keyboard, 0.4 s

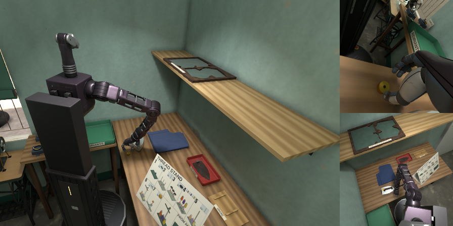R -240 1000 1080, -1 100 0, -99 -1 11, 39, tips 13 14 104, 20 65 105, 5 65 105, -8 34 55, -18 33 50. Base. Camera 1048, 4 51 86, 100 -8 0

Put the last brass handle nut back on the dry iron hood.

> f13 x1
